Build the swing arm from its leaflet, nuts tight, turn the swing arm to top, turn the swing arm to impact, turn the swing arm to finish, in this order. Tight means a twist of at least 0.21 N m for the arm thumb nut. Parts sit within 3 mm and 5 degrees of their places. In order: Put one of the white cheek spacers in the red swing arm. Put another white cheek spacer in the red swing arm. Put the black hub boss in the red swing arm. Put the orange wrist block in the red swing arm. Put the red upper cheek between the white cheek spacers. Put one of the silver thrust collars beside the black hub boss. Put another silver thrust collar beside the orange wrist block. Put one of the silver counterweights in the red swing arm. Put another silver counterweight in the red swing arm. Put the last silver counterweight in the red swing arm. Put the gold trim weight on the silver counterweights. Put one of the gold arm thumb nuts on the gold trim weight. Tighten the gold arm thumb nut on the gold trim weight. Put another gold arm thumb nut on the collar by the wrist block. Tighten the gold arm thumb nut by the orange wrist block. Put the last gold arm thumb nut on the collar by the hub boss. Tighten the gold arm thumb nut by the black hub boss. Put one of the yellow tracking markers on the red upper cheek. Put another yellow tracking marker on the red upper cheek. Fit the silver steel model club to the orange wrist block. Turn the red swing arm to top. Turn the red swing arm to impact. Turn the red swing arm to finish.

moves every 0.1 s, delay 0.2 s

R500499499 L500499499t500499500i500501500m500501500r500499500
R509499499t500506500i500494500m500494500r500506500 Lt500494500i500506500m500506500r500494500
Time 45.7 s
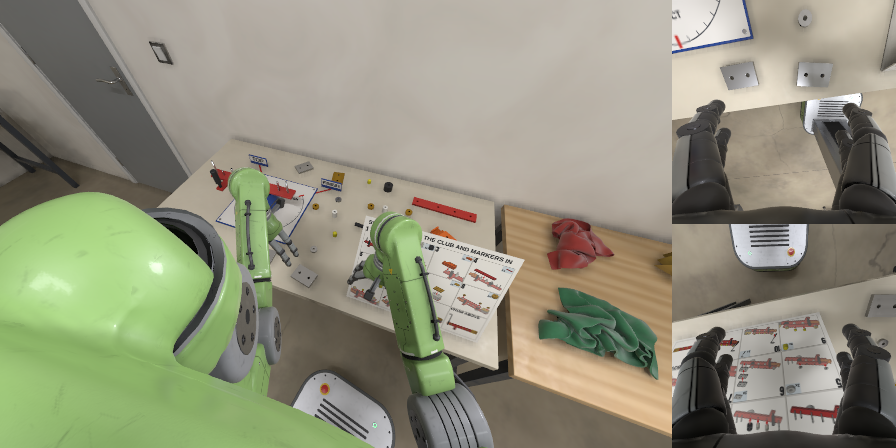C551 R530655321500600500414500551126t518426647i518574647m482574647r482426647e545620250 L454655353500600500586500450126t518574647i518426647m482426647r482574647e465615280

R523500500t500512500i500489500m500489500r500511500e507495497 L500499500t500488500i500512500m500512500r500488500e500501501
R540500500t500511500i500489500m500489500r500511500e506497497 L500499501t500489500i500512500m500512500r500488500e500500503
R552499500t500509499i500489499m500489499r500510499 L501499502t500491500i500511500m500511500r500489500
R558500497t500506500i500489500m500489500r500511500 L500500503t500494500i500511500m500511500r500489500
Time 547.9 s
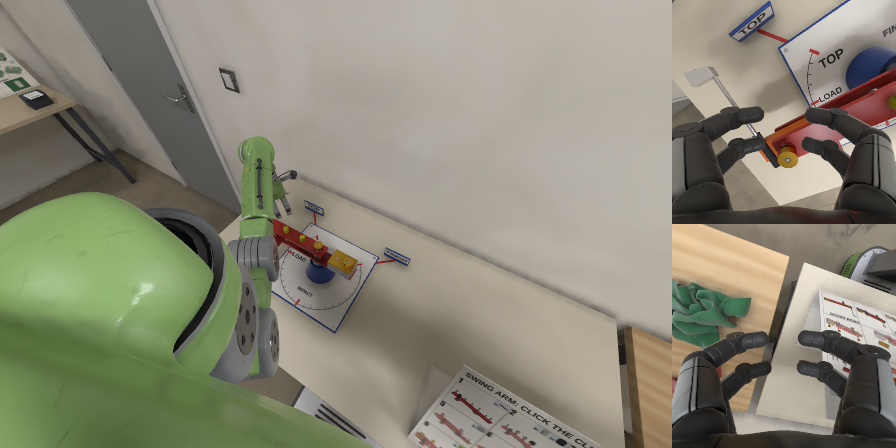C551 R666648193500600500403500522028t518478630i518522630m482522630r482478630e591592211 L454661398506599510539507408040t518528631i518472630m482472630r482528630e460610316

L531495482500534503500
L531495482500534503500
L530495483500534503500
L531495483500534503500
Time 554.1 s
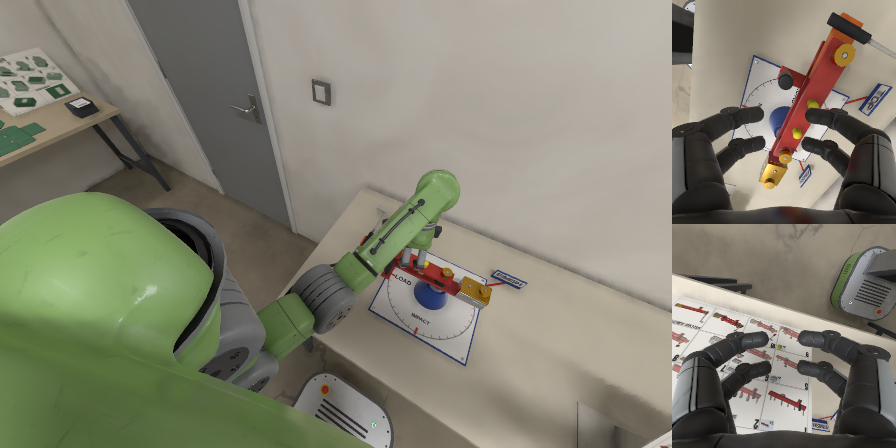C551 R666649193500600500403500522028t518478630i518522630m482522630r482478630e593598211 L553648343500600500518500598040t518528630i518472630m482472630r482528630e498608296

hold
hold
hold
hold
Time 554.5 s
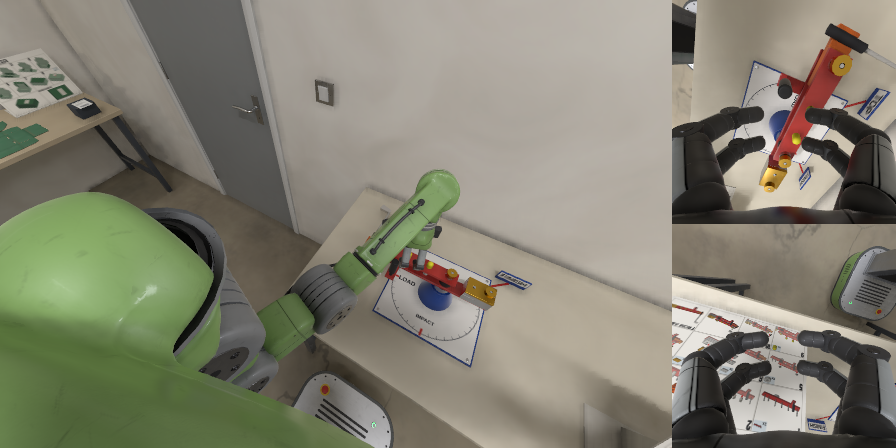C551 R666650194500600500403500522028t518478630i518522630m482522630r482478630e591598211 L552648343499600500518500598040t518528630i518472630m482472630r482528630e496608296

hold
hold
hold
hold
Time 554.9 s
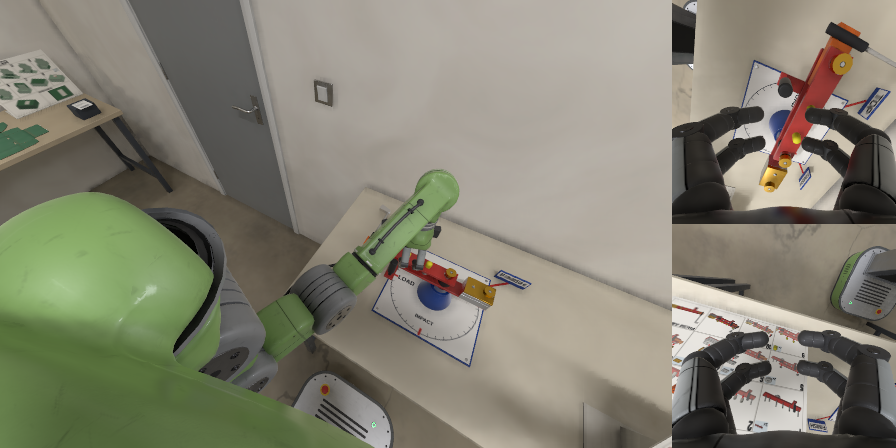C551 R665650194500600500403500522028t518478630i518522630m482522630r482478630e591598212 L552648343499600500518500598040t518528630i518472630m482472630r482528630e496608296

L495506500500499500500
L490512500e493506496
L489514500500499499500e493507496
L492511500500499499500e494506497
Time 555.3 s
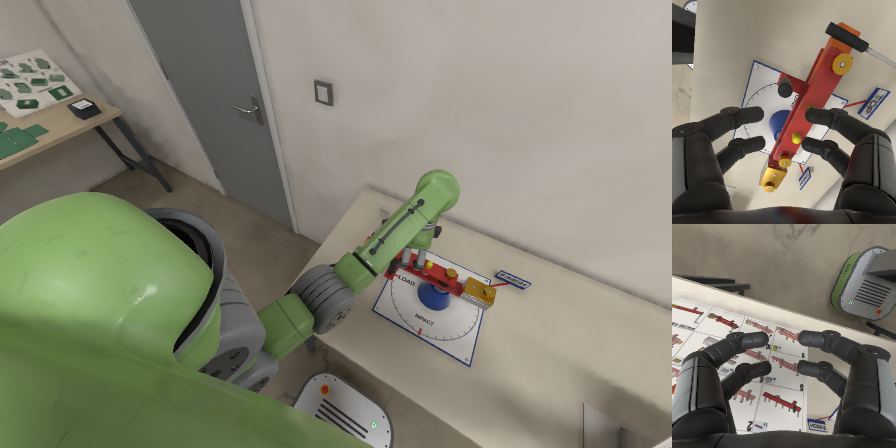C551 R665650194500600500403500522028t518478630i518522630m482522630r482478630e590598212 L551649344499600500517500599040t518528630i518472630m482472630r482528630e494610296

L495507500
hold
hold
hold
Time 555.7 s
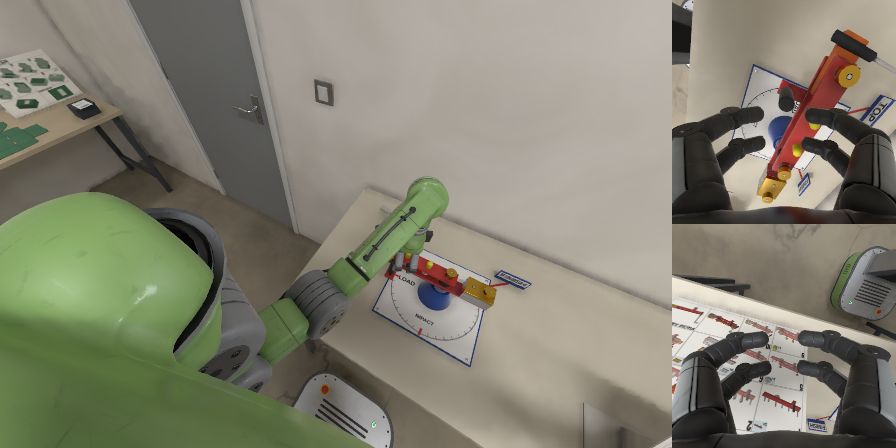C551 R665650194500600500403500522028t518478630i518522630m482522630r482478630e591598211 L549653344500600500516500599040t518528630i518472630m482472630r482528630e493611295

hold
hold
hold
hold
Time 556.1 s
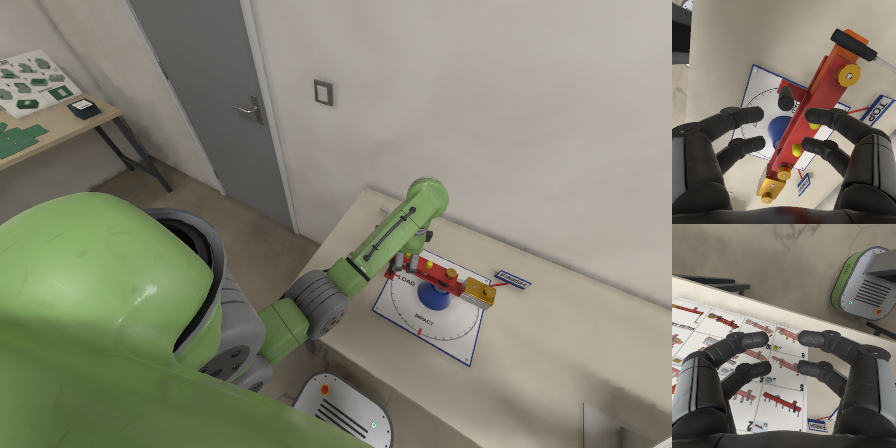C551 R665650194500600500403500522028t518478630i518522630m482522630r482478630e591598212 L549653344500600500516500599040t518528630i518472630m482472630r482528630e492611295

hold
hold
hold
hold
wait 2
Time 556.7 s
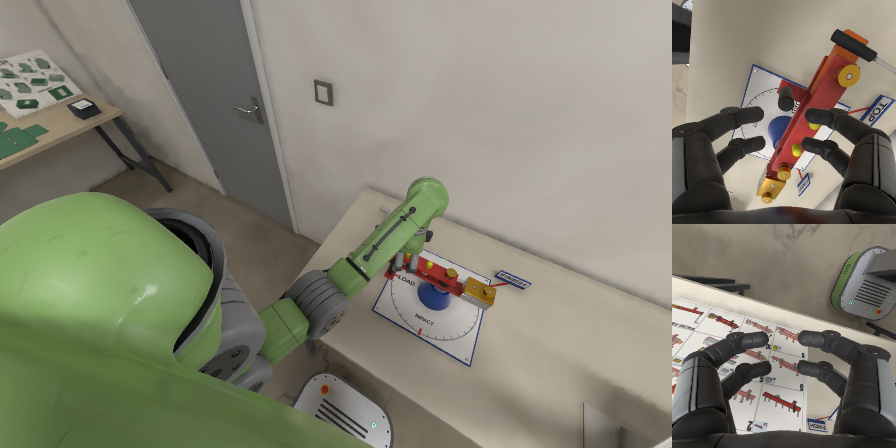C551 R665650194500600500403500522028t518478630i518522630m482522630r482478630e591598212 L549653344500600500516500599040t518528630i518472630m482472630r482528630e493611295

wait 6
L500507500
L502515501
L502521501500499500500
L502523501
L500522500
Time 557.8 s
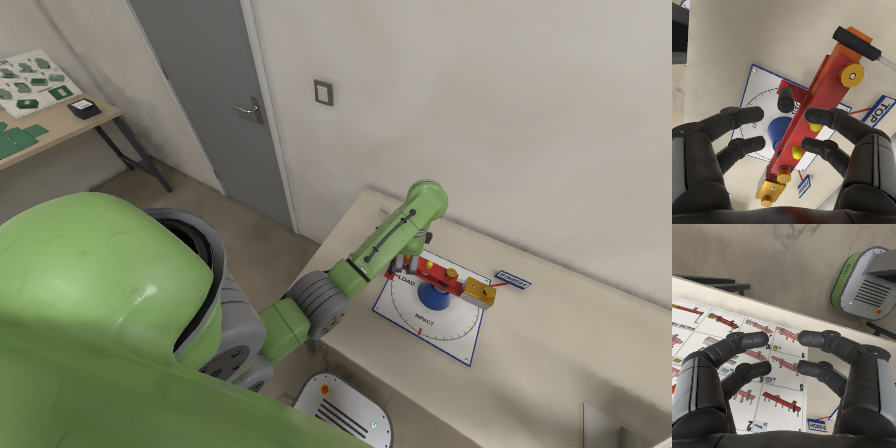C551 R665650194500600500403500522028t518478630i518522630m482522630r482478630e591598212 L550657344500600500516500599040t518528630i518472630m482472630r482528630e493614295

L499518500501500499500
L498514499
L498510499
hold
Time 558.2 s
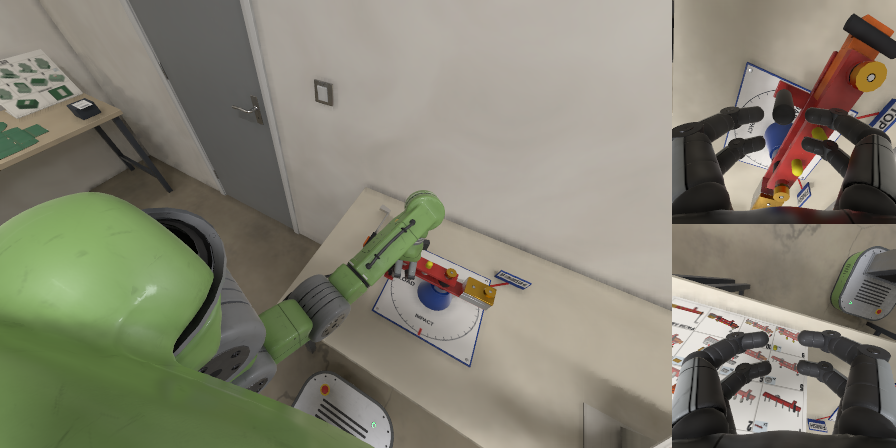C551 R665650194500600500403500522028t518478630i518522630m482522630r482478630e591598211 L550666344500600500515500599040t518528630i518472630m482472630r482528630e493618295

hold
hold
Lt500495500i500505500m500505500r500495500
hold
Lm500505500r500495500
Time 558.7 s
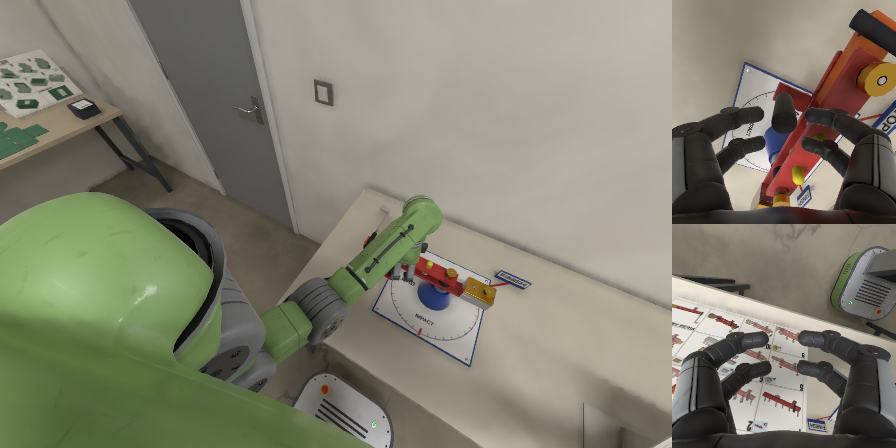C551 R665650194500600500403500522028t518478630i518522630m482522630r482478630e591598212 L550668344500600500515500599040t518528630i518472630m482472630r482528630e492618294

Lt500498500i500504500m500505500r500495500
Lt500498500i500504500m500505500r500495500
Lt500498500i500504500m500505500r500495500
L499500500t500497500i500504500m500505500r500495500
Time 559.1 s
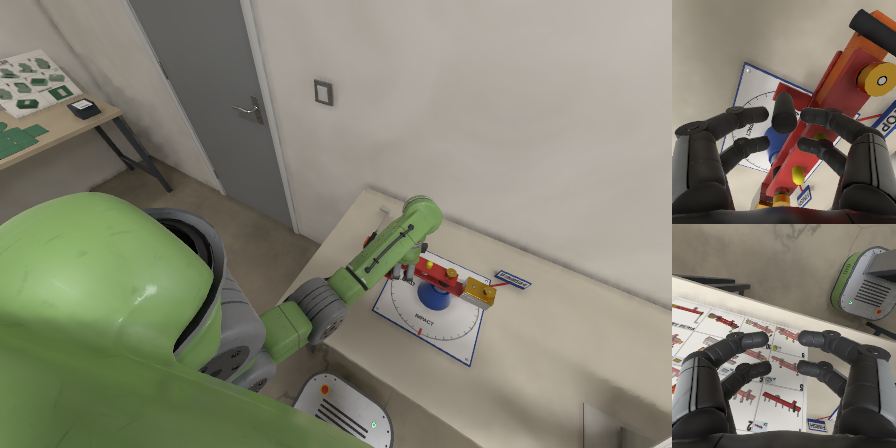C551 R665650194500600500403500522028t518478630i518522630m482522630r482478630e591598212 L550668344500600500515500599029t518523630i518478630m482479630r482521630e492618294

Lt500496500i500504500m500505500r500495500
Lt500496500i500504500m500505500r500495500
Lt500496500i500499500m500505500r500495500
Lt500499500m500505500r500495500
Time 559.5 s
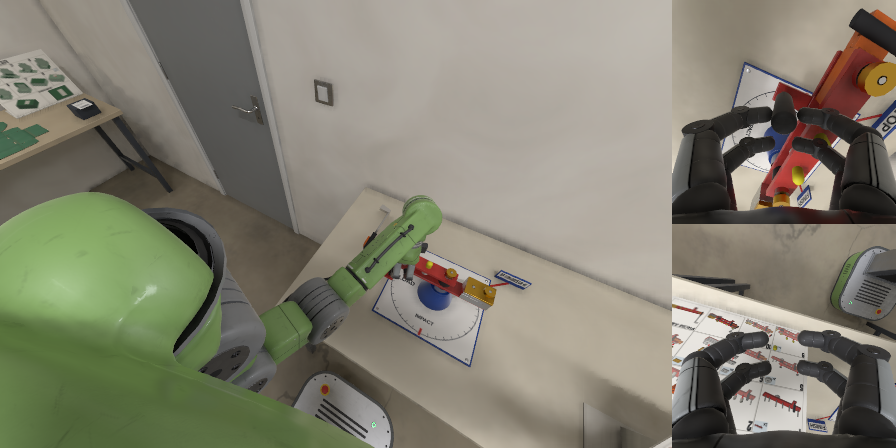C551 R665650194500600500403500522028t518478630i518522630m482522630r482478630e591598212 L550668344500600500515500599022t518520630i518481630m482484630r482516630e493618295

Lt500501500m500505500r500495500
Lm500505500r500495500
Lm500505500r500495500
Lm500505500r500495500
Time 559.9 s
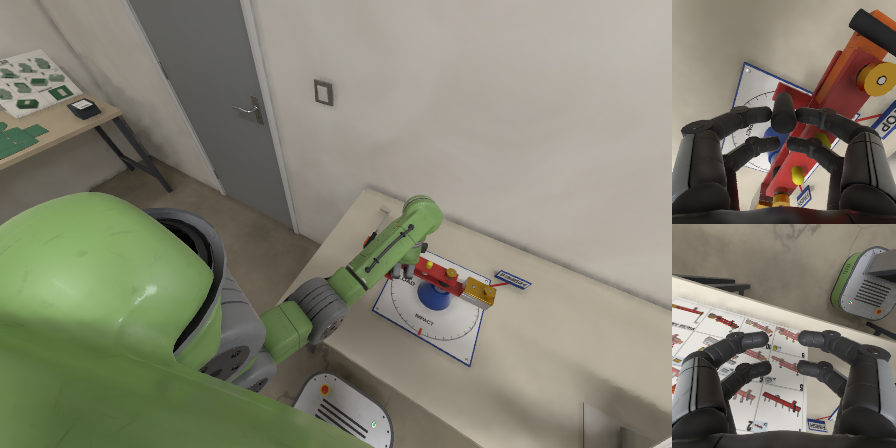C551 R665650194500600500403500522028t518478630i518522630m482522630r482478630e591598212 L550668344500600500515500599021t518518631i518480630m482489630r482510630e493618295

Lt500494498i500505498m500504497r500496497
Lt500488495i500515493m500513491r500487491
Lt500483491i500523487m500520484r500480484
Lt500483490i500523486m500521484r500479484
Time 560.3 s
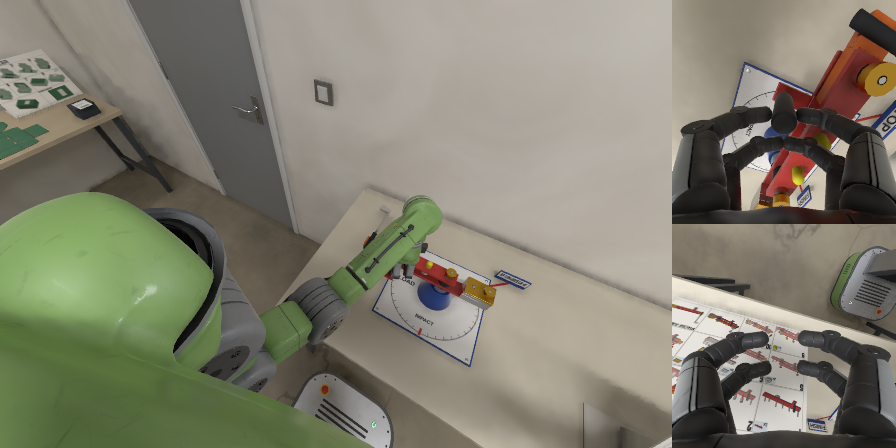C551 R665650194500600500403500522028t518478630i518522630m482522630r482478630e591598212 L550668344500600500515500599021t518518631i518481630m482493631r482506631e492618295

Li500524486r500478484
Lm500522484
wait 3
L499499502500502500500
L500499507500506500500
L502499514500511500500
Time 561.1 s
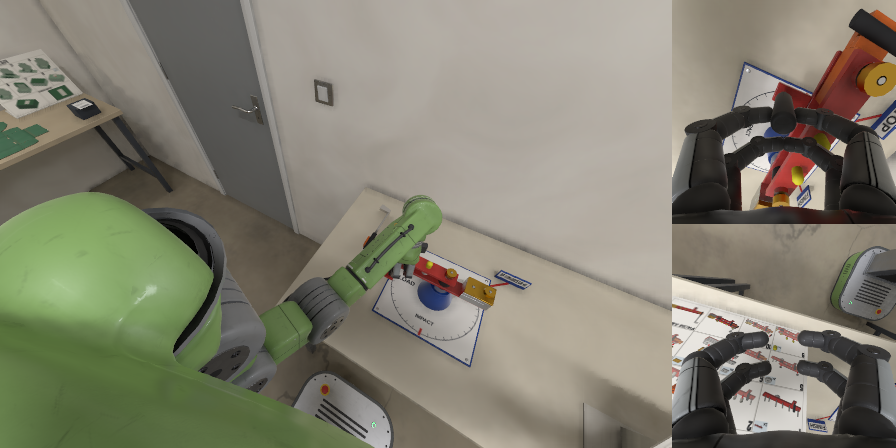C551 R665650194500600500403500522028t518478630i518522630m482522630r482478630e591598211 L550668344500600500516500599017t518515631i518482630m482494630r482506630e493618295

L505499522500516500500
L507500527500519499500
L510500527501521499500
L511500525501521499500
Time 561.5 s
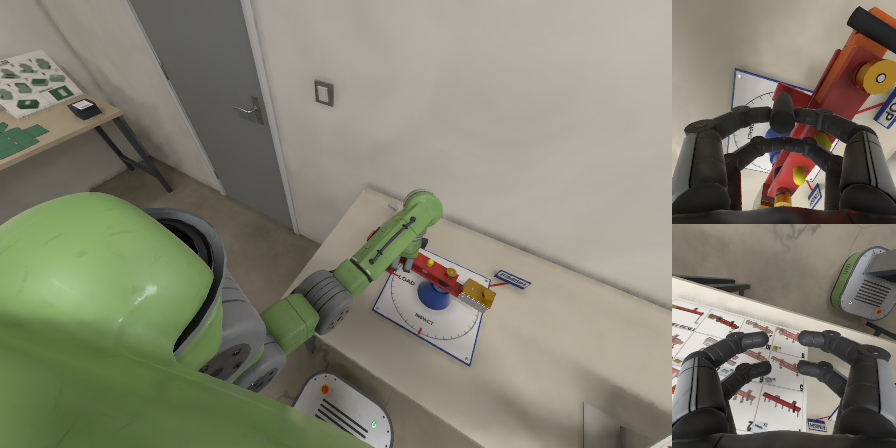C551 R665650194500600500403500522028t518478630i518522630m482522630r482478630e591598212 L552668351499600499531501595017t518514631i518482630m482494630r482506630e496618299

L513500523501520500500
L514500522501520500500
L516500521501520499500
L517499520500520499500
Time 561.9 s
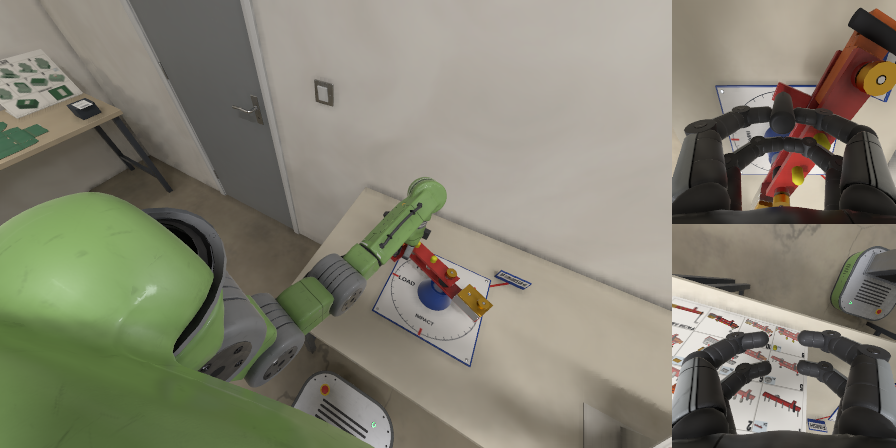C551 R665650194500600500403500522028t518478630i518522630m482522630r482478630e591598212 L558668362499600500560501580017t518514631i518482630m482494630r482506630e503614309

L518499518500520499500
L518499516501519499500
L517500513501516499500
L513500509501513499500
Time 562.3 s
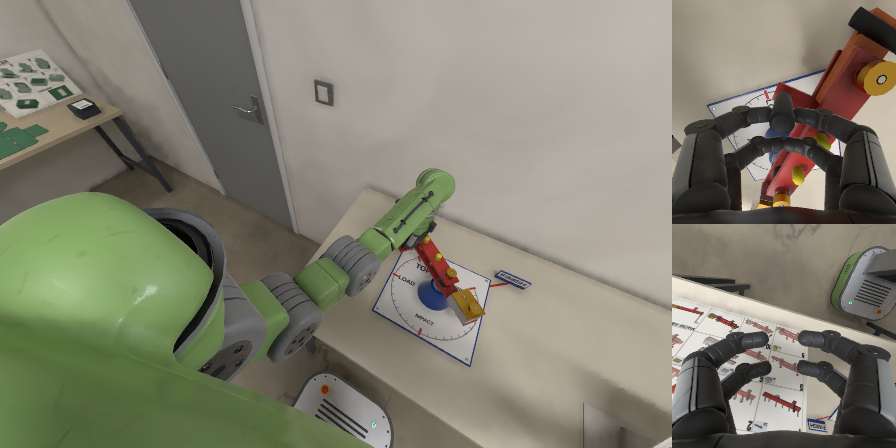C551 R665650194500600500403500522028t518478630i518522630m482522630r482478630e591598212 L565668369499600499580501560017t518514631i518482630m482494630r482506630e511608316

L509499506501509499500
L504499503500506499500
L503499502
hold
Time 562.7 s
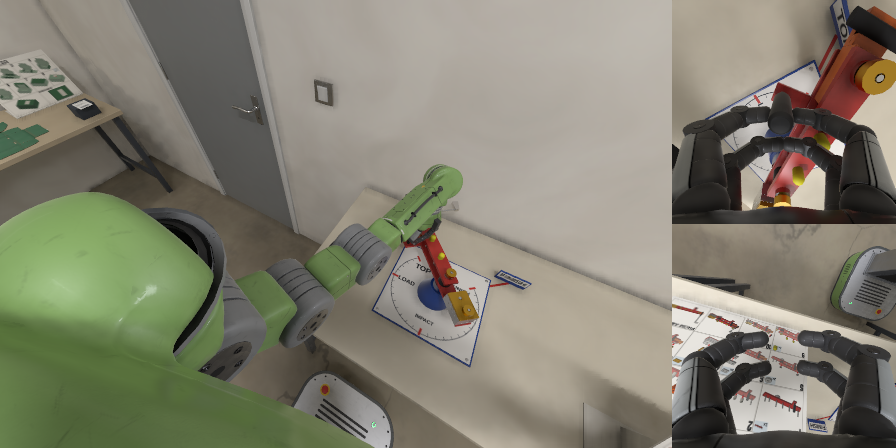C551 R665650194500600500403500522028t518478630i518522630m482522630r482478630e591598212 L569668372499600500587501549017t518513630i518480631m482494630r482506630e514605318

hold
hold
hold
hold
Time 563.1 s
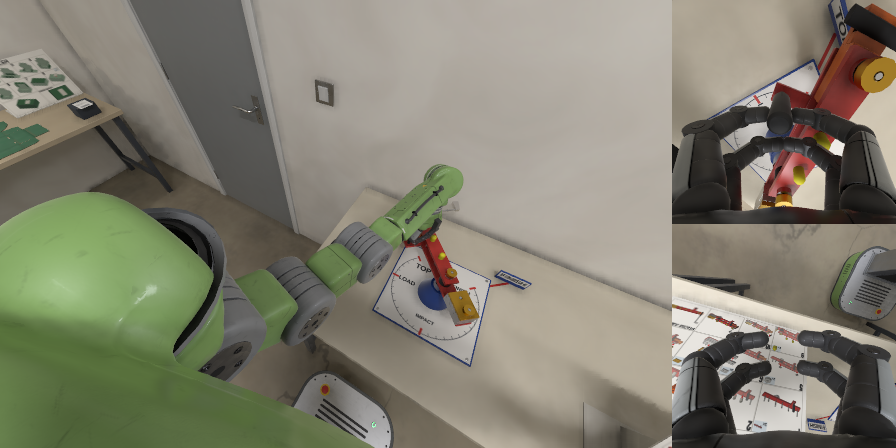C551 R666650194500600500403500522028t518478630i518522630m482522630r482478630e592598212 L570668372499600500588501548017t518512630i518479631m482494630r482506630e515604319

L499500500500500500500
hold
L500500501
hold
Lt500492495i500518492m500514491r500486491
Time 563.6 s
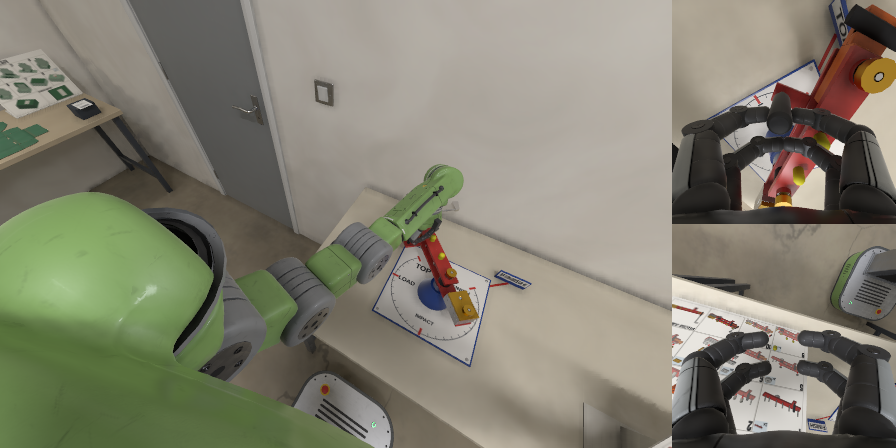C551 R665650194500600500403500522028t518478630i518522630m482522630r482478630e591598212 L569668372499600500587501549017t518512630i518480631m482494630r482506630e514604319

Lt500499499i500504499m500503499r500497499
Lt500501500i500500501m500499500r500501500
Lt500502500i500499500
Lt500502500i500499500m500498500r500502500
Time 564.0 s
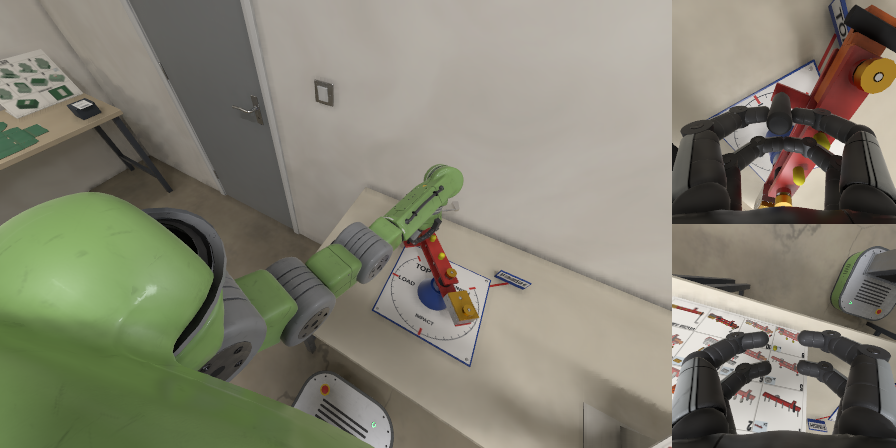C551 R665650194500600500403500522028t518478630i518522630m482522630r482478630e591598212 L569668372499600500587501549018t518513630i518479631m482494630r482506630e515604319

Lt500503500i500499499m500498500r500502500
Lt500507500i500495499m500490500r500510500
Li500494499m500487500r500513500
Li500495499
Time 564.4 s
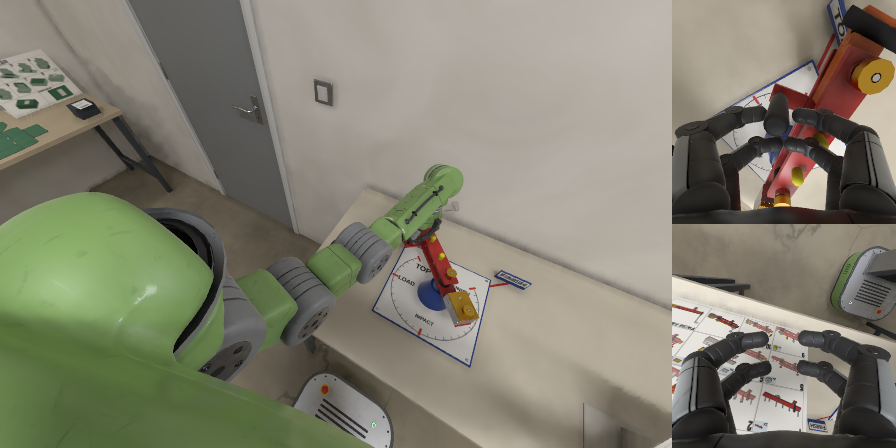C551 R665650193500600500403500522028t518478630i518522630m482522630r482478630e591598211 L569668372499600500588501548027t518517630i518474631m482490631r482510631e514604318

Li500500499
Li500503500
Li500505500
Li500505500
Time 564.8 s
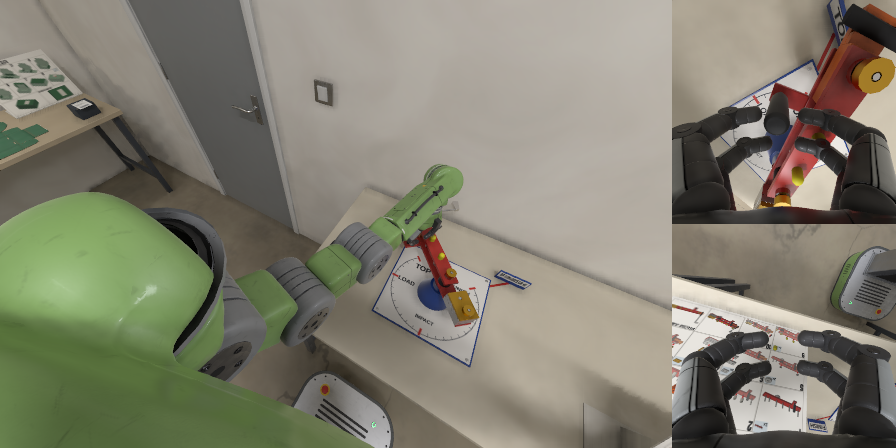C551 R665650193500600500403500523028t518478630i518522630m482522630r482478630e591598211 L569668372499600500588501548034t518521630i518472630m482479631r482521631e514604318

Li500505500
Li500504500
Li500504500
Li500504500
Li500504500
Li500504500
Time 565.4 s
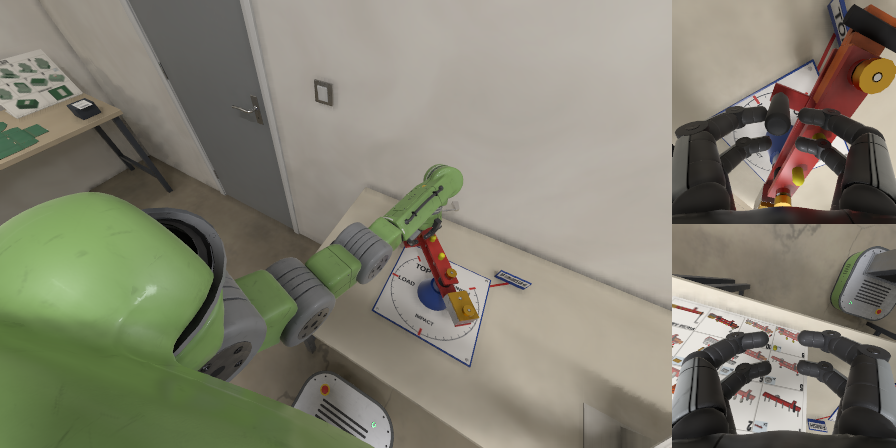C551 R665650194500600500403500522028t518478630i518522630m482522630r482478630e591598211 L569668372499600500587501548028t518521630i518477632m482479631r482521631e514604319

Li500505499
hold
hold
Li500505498
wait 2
Lt500496501i500502499m500505500r500495500
Li500501499
Lt500496500m500505500r500495500
Lt500497500m500505500r500495500
Lt500497500i500501500m500505500r500495500
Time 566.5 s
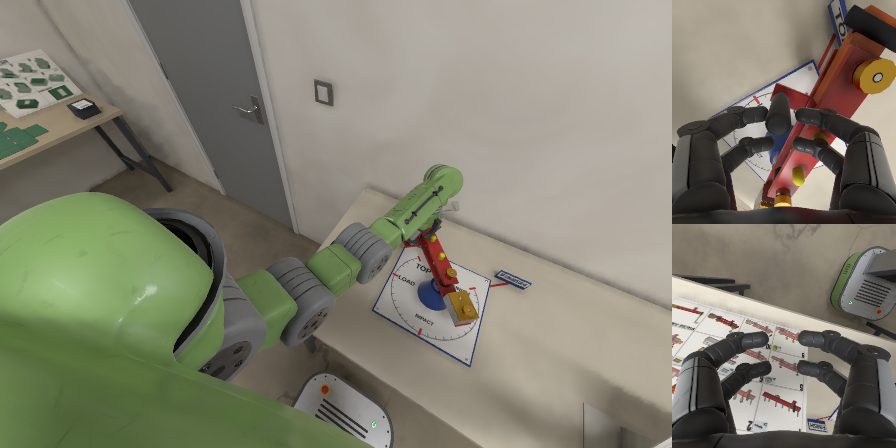C551 R665650194500600500403500522028t518478630i518522630m482522630r482478630e591598211 L569668372499600500587501549025t518517631i518477631m482483631r482516631e514604318

Lm500505500r500495500
Lt500497500m500505500r500495500
Lt500497500m500505500r500495500
Lt500496500i500501499m500505500r500495500
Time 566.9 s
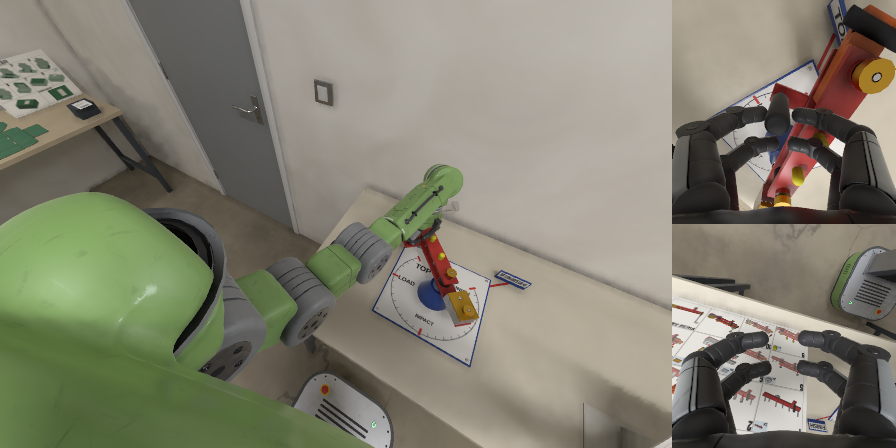C551 R665650193500600500403500522028t518478630i518522630m482522630r482478630e591598211 L569668372499600500587501548023t518515631i518476631m482488631r482512631e514604318

Lm500505500r500495500
Lt500500498i500505498m500503498r500497498
Lt500494495i500515493m500511492r500489492
Lt500489492i500523488m500518486r500482486
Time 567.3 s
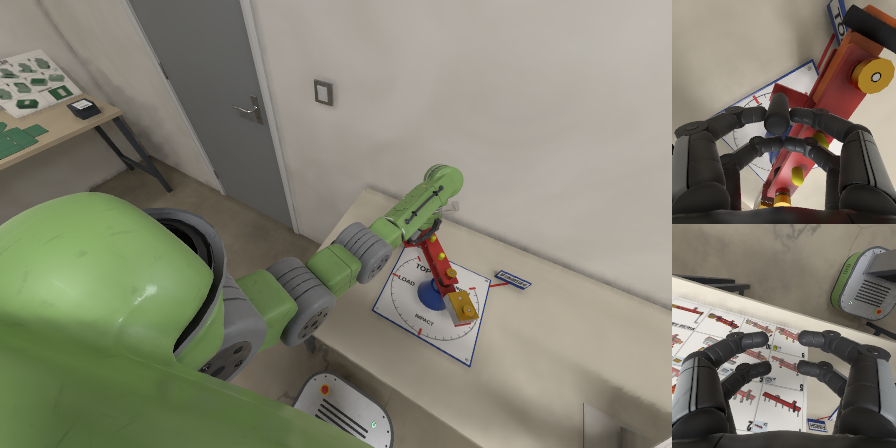C551 R665650193500600500403500522028t518478630i518522630m482522630r482478630e591598211 L569668372499600500588501548020t518512631i518476631m482493631r482507631e514604318

Lt500486491i500525486m500520484r500479484
Lt501485491m500521484
Li500525486
L498498498500499500500
L494498496501495499500
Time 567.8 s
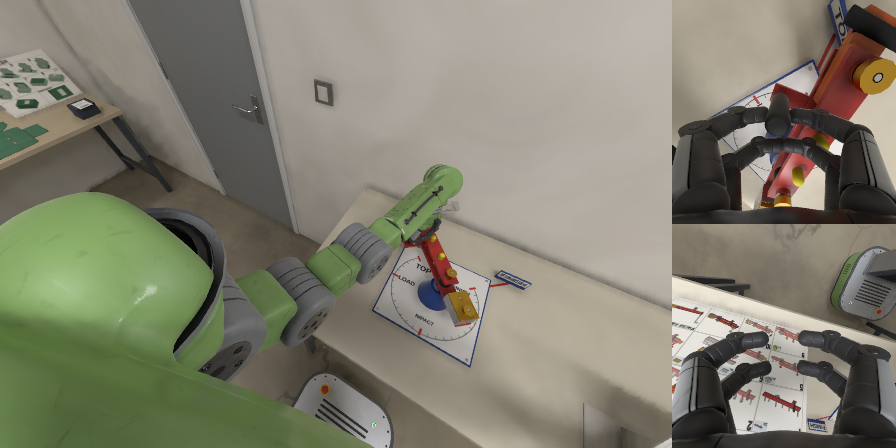C551 R665650193500600500403500522028t518478630i518522630m482522630r482478630e591598211 L569668372499600499587501548017t518511630i518478630m482495629r482505629e514605318

L489498493501490499500
L482499487500485500500
L478499482499482501500t499484488i500523486
L477499478500480501500
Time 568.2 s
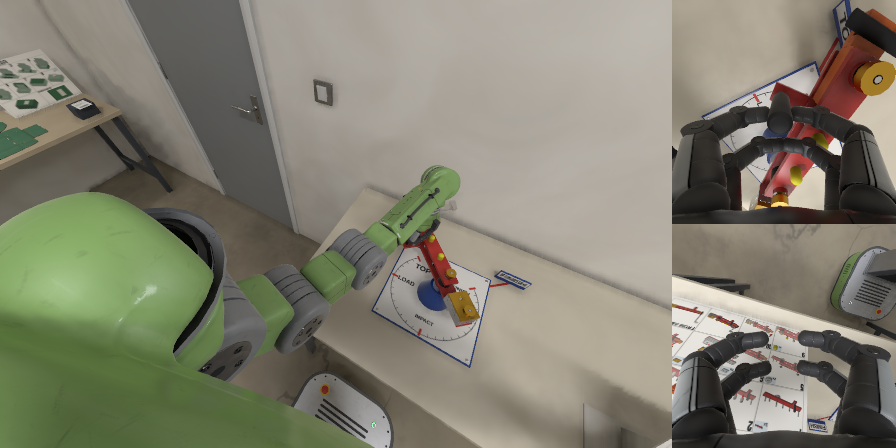C551 R665650193500600500403500522028t518478630i518522630m482522630r482478630e590598211 L567668370501600501583499556016t519512631i518480630m482495629r482505629e511607316

L479499477500480500500
L481499476500480500500
L484499475499480501500
L486499475499480501500
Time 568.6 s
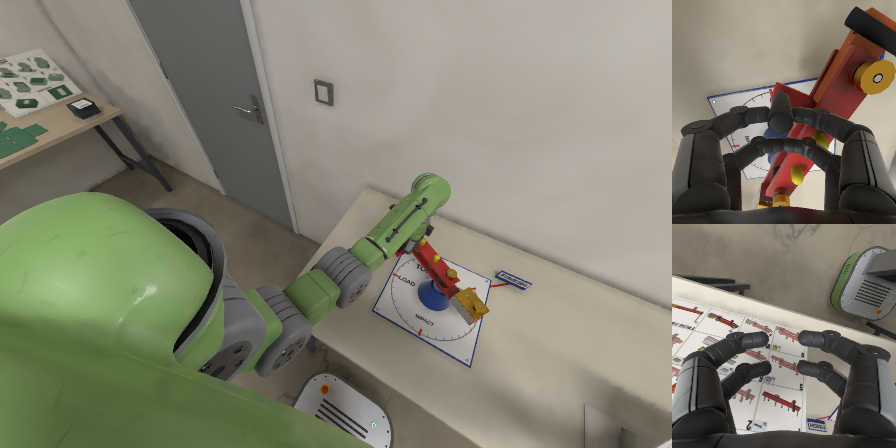C551 R665650193500600500403500523028t518478630i518522630m482522630r482478630e591598211 L559668361501600501562499579016t518512631i518480630m482495629r482505629e503614307

L488499474499480501500
L490499472500480501500
L492499471500481500500
L494499471499481500500
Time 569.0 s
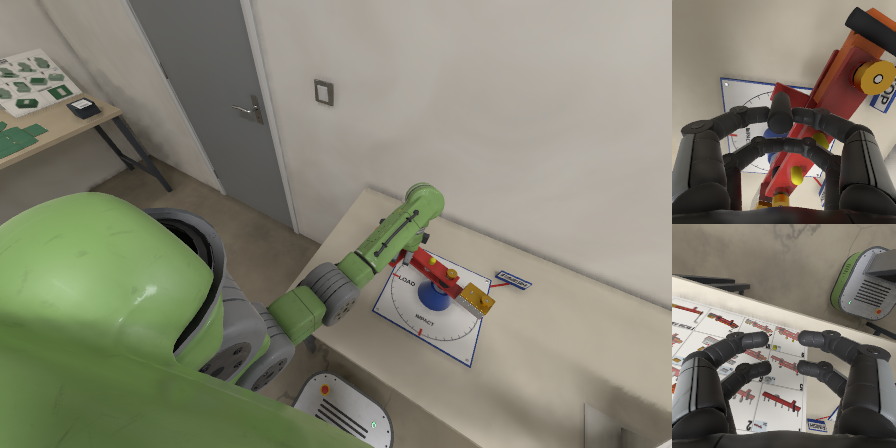C551 R665650193500600500403500522028t518478630i518522630m482522630r482478630e591598211 L554668353500600501540499592016t518512631i518480630m482495629r482505629e498616301

L496499471499481500500
L498499471499480500500
L500499471500480500500
L502499471499480500500i501522487
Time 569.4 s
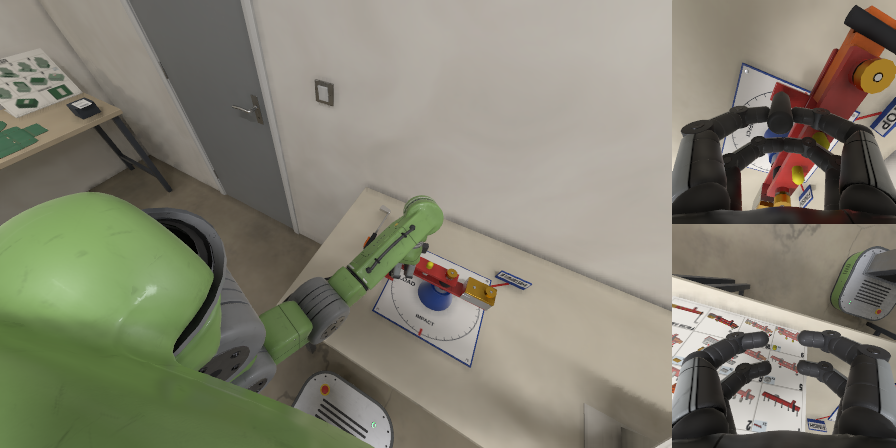C551 R665650193500600500403500522028t518478630i518522630m482522630r482478630e592598211 L551668342500600501510499599017t518513631i518480630m482495629r482505629e492618292

L504499471499480500500
L507499472499480500500
L509499472500481500500
L510498473500481500500
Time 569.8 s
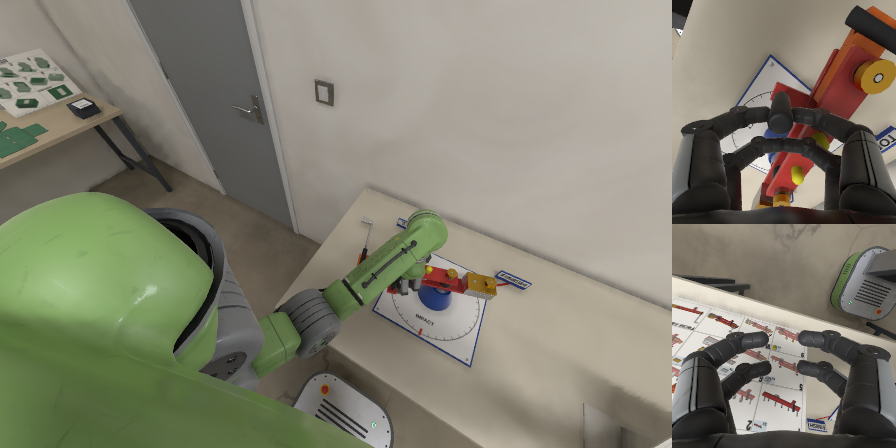C551 R666650194500600500403500522028t518478630i518522630m482522630r482478630e592598211 L551668331500600501482499598017t518512631i518480630m482495629r482505629e489617287

L512498474499480500500
L514499475499480500500
L516498475499480500500
L517498476500480500500
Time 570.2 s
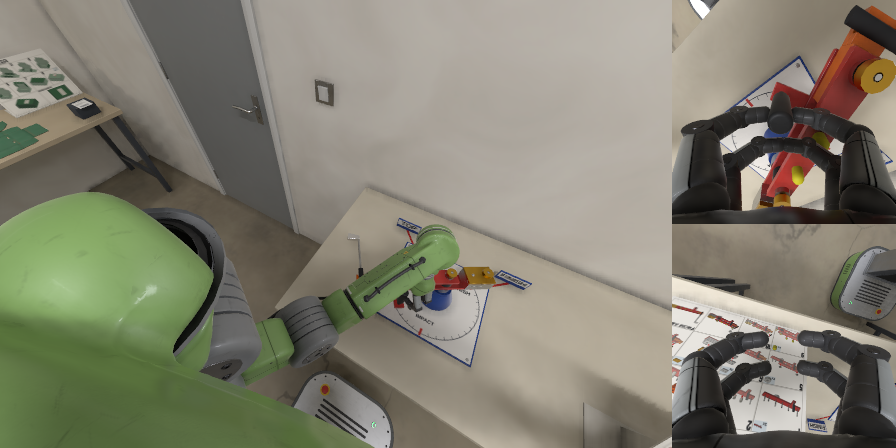C551 R666650194500600500403500522028t518478630i518522630m482522630r482478630e592598212 L555668321499600501456499590017t518512631i518480630m482495629r482505629e489616284

L518498478500480500500
L519498480500480499500t500483487i501522488
L521498481499480499500
L522498483499480500500
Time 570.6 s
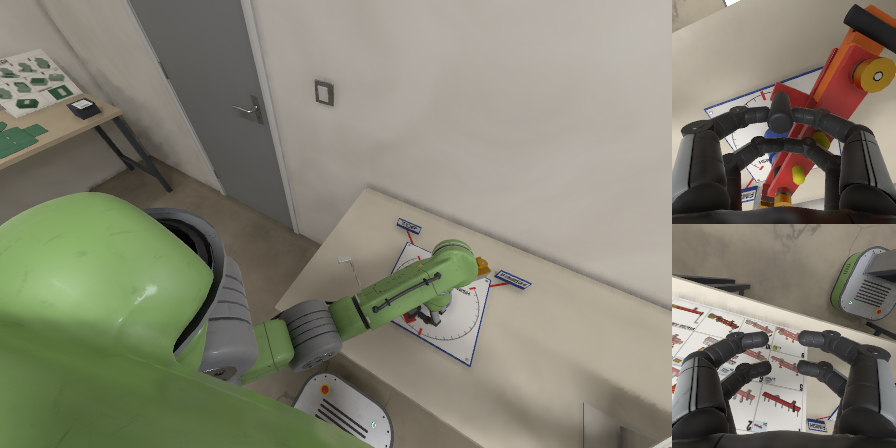C551 R666650194500600500403500522028t518478630i518522630m482522630r482478630e592598212 L560668313499600501435499576017t518512631i518480630m482495629r482505629e490614282

L523498484500480500500
L523498486500480500500
L524498488500480499500
L524498490500480499500
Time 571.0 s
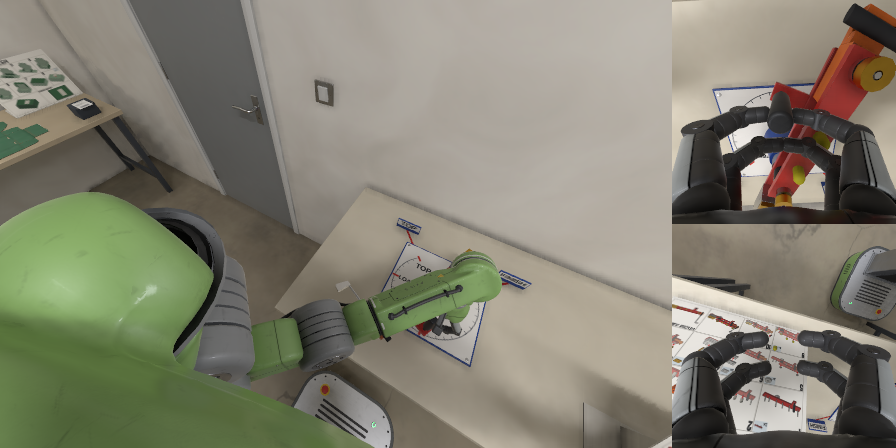C551 R666650194500600500403500522028t518478630i518522630m482522630r482478630e592598212 L569668306499600501417499555017t517512631i518480630m482495629r482505629e496611282

L524498491500481499500
L521498494500483499500e520495501
L518498496500486499500e517496501
L513498497500489500500e514496501
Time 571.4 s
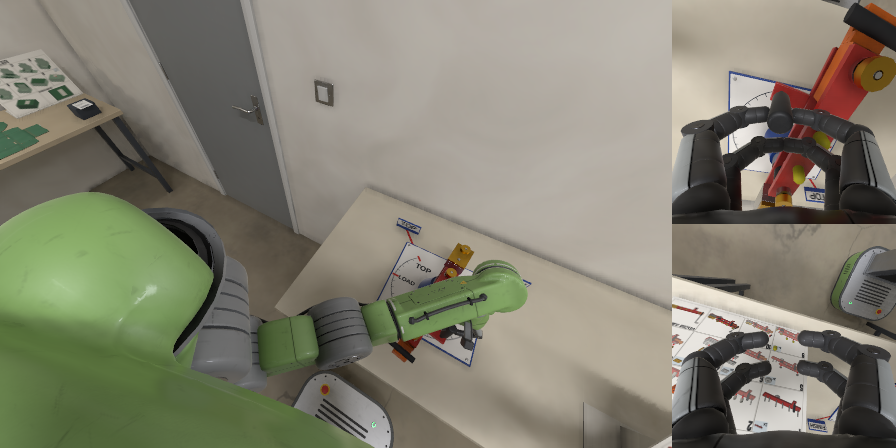C551 R665649194500600500403500522028t518478630i518522630m482522630r482478630e591598212 L579668302499600500404499528017t517512631i518480630m482495629r482505629e505608282

L508498499500493500500
L503498500
L501498500500499499500
hold
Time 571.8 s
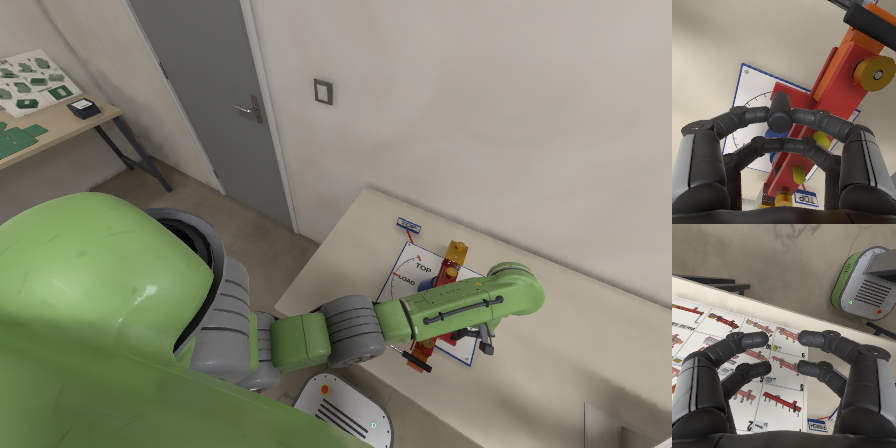C551 R665649194500600500403500522028t518478630i518522630m482522630r482478630e591597212 L582667301499600501402499518017t517512631i518480631m482495629r482505629e508606282

hold
hold
L499500500
hold
hold
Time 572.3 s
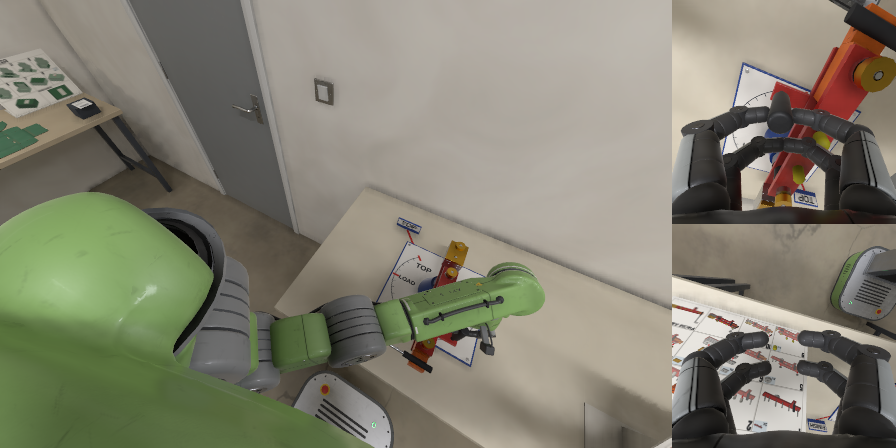C551 R665649194500600500403500522028t518478630i518522630m482522630r482478630e591597212 L583667301499600501402499518017t517512631i518480631m482495629r482505629e508606282

hold
Lt501488491i500516492m500515490r500485490
Lt500496498i500505499m500505498r500495498
Lt500501500i500500501m500500501r500501500
Lt500501500i500499500m500499500
Lt500502500i500498500m500498499r500501499
Lt500502499i500498499m500498499r500501499
Lt500506500i500494499m500492500r500508500
L499499499t501507500i500493500m500488501r500513501
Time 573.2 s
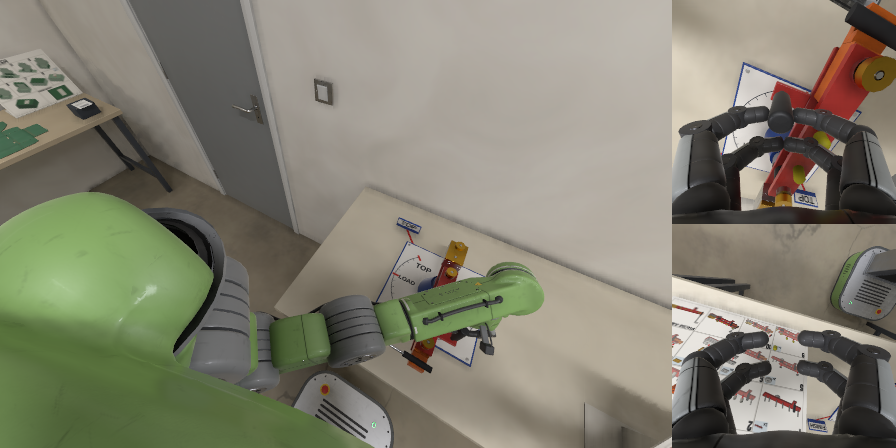C551 R665649194500600500403500522028t518478630i518522630m482522630r482478630e591597212 L583667301500600500402499518021t517515631i518478631m482493630r482507630e508606282

Lt501504500i500496500m500489501
Li500501500
Li500503500r500503500
Li500504500m500498500
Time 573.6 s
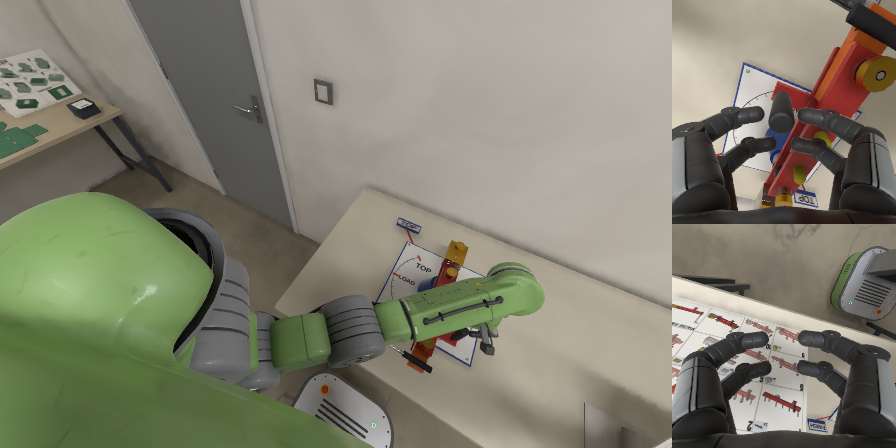C551 R665649194500600500403500522028t518478630i518522630m482522630r482478630e591597212 L583667300499600500402499518033t518521631i518472631m482483630r482518630e508606282

Li500505500r500501500
hold
Li500503500
hold
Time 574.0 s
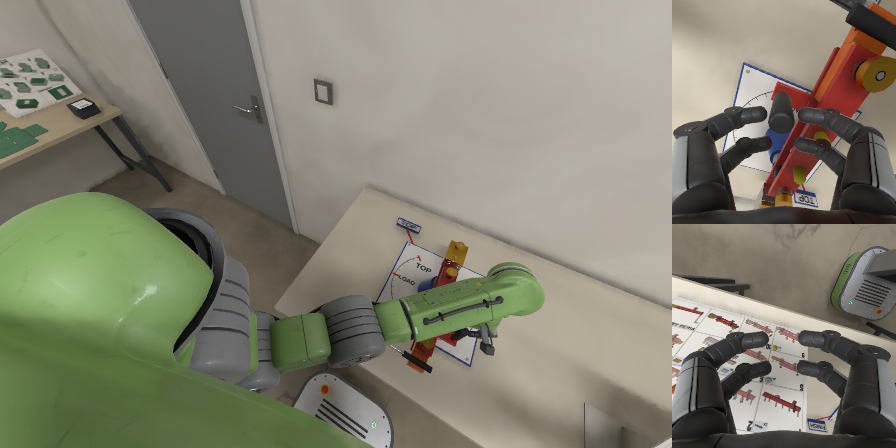C551 R665649194500600500403500522028t518478630i518522630m482522630r482478630e591597212 L583667300499600500402499518028t518521631i518477631m482479630r482521630e508606282

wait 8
L498499500
L497499499 B501499500
L495499499 B502498500
L494500498 B504497500
L493500497 B505496500
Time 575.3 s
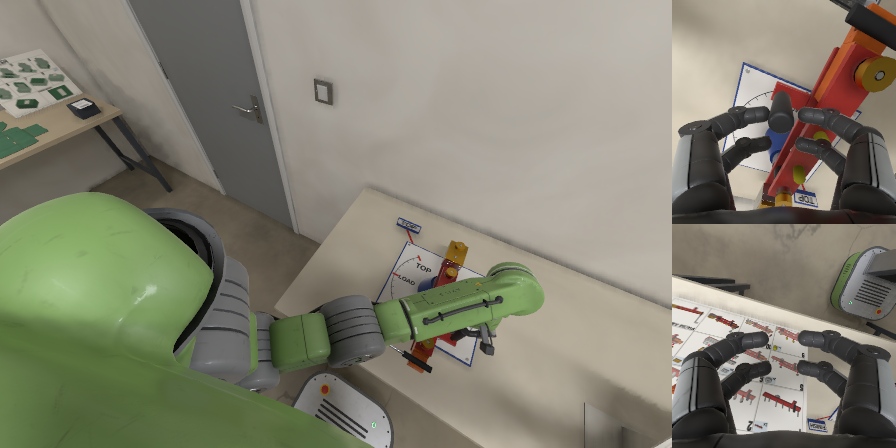C551 R665649194500600500403500522028t518478630i518522630m482522630r482478630e591597212 L582667300499600500402499517027t518521631i518478631m482479630r482521630e508606282

L491500496 B507495500
L489500496 B508494500
L487500496i500502499 B509493500
L486499495 B510492500
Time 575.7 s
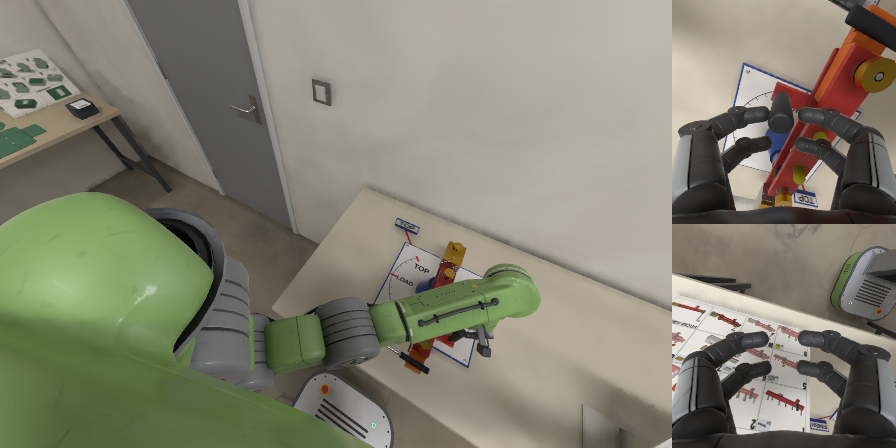C551 R665649194500600500403500522028t518478630i518522630m482522630r482478630e591597212 L580667299500600501402499517027t518521631i518478631m482479630r482521630e505607281

L485499494 B511491500
L484500494 B512491500
L484500494 B513490500
L483500493 B513490500
